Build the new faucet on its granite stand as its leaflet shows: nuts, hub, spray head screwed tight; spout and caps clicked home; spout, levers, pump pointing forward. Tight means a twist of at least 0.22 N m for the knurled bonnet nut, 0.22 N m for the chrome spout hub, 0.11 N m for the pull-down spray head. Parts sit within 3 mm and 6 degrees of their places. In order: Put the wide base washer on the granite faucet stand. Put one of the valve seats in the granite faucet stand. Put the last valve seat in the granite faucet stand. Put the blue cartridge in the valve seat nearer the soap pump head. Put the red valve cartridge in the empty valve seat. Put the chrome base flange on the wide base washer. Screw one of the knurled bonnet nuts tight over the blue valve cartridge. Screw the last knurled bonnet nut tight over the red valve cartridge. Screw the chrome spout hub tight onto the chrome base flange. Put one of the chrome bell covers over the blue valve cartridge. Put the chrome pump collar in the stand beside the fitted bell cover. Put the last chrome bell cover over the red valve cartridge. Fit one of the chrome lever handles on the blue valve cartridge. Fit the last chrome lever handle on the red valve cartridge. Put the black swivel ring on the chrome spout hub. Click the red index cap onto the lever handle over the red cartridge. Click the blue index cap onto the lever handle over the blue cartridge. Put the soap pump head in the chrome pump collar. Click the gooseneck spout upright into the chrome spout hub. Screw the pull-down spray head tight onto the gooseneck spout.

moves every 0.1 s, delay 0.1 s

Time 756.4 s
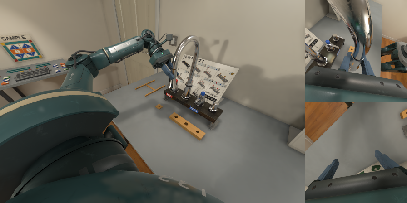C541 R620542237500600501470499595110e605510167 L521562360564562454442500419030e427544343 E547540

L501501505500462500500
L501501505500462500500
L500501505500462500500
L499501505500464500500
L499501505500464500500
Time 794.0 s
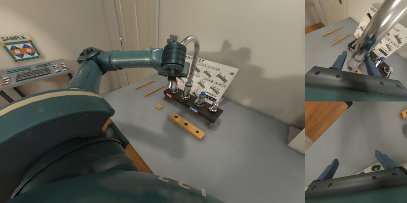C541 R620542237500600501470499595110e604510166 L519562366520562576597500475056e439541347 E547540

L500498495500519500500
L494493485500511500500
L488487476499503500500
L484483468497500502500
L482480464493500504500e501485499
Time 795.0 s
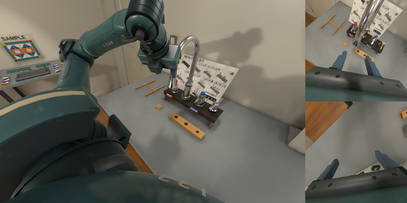C541 R620542237500600501470499595110e604510167 L507547339529578556589500455056e430533343 E547540

hold
L500500500
hold
hold
hold
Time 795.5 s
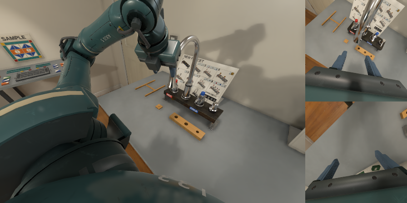C541 R620542237500600501470499595110e604510166 L506546338527580554589500455056e431531343 E547540

hold
hold
hold
hold
hold
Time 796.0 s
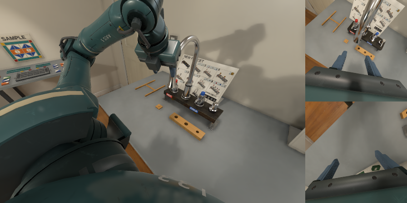C541 R620542237500600501470499595110e604510166 L506546338527580554589500455056e431531343 E547540

done
